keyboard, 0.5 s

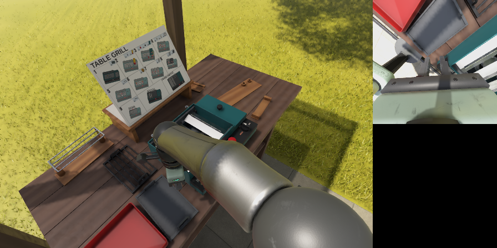R -71 615 292, 1 100 -8, -15 8 98, 24. Base. Camera 775, -5 75 66, 100 7 0

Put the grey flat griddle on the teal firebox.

> a10 f77 s84 k3 q30 l1
